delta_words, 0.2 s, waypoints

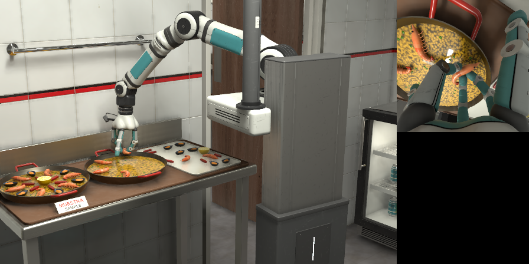R -302 635 2112, -5 100 -5, 99 6 15, 14, tips 0 -15 147, 106 -35 135, 9 13 146, -8 12 146, -105 -34 135. Base. Camera 705, 0 26 97, 100 0 0

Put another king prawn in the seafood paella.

R left 2 down 15 away 2 cw 3 close 14t500503498i500500500m500498499r500499500l500500500 B500500500
